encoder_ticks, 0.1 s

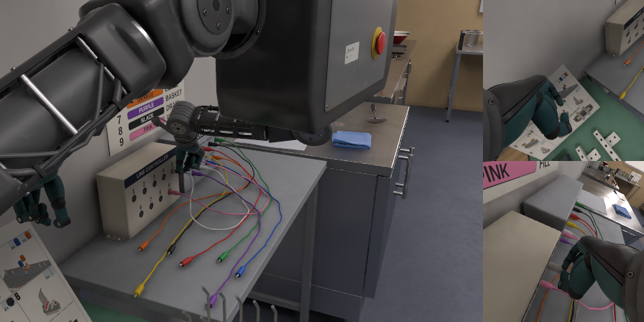R joints 12 19 -21 86 -6 -86 107, 529 -308 104, 19 20 -96, 12 -98 -18, 0, tips 16 38 107, 19 54 109, 7 45 63, -10 43 56. L joints -8 69 -23 142 33 -75 58, 332 258 265, -21 0 -98, -98 1 21, 8, tips 17 -30 107, 18 -64 108, 6 -44 74, -10 -40 66. Torso joints 630. Base. Camera -306 647 672, 50 -77 -39, -84 -55 0
2179,2268,1809,3025,1975,1074,3266,0,16,38,107,19,54,109,7,45,63,-10,43,56,1961,2837,1791,3660,2425,1199,2705,8,17,-30,107,18,-64,108,6,-44,74,-10,-40,66,630,0,0,2048

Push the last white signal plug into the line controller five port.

2194,2261,1806,3011,1973,1081,3266,0,19,51,99,21,40,100,7,44,63,-10,42,56,1965,2836,1792,3658,2427,1199,2702,9,17,-29,107,17,-64,108,6,-44,74,-10,-40,66,630,0,0,2048
